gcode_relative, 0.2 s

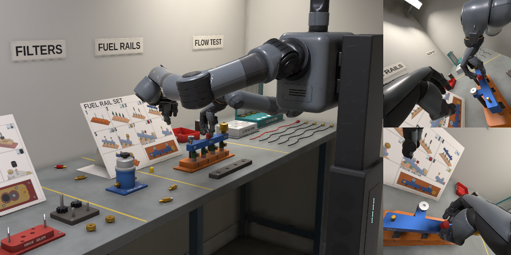R 484 6 128, 0 0 -100, 91 -41 0, 23, tips 16 27 124, 25 67 125, 6 67 125, -13 41 59. L 549 162 207, 16 -43 -89, -30 84 -46, 33, tips 17 -22 123, 26 -71 125, 6 -71 125, -13 -40 67. Base. Camera -581 1487 544, 60 -77 -21, -79 -61 0

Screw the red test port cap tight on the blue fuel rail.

T1 G91 G1 X-0.4 Y0.2 Z-1.4 A-0.1 B0.0 C22.7 S24.0
T1 M100 (thumb) 1.0 0.0 0.0
T1 M100 (ring) 0.1 -0.1 3.0
T2 G91 G1 X0.0 Y0.0 Z0.0 A0.0 B0.0 C0.0 S33.5
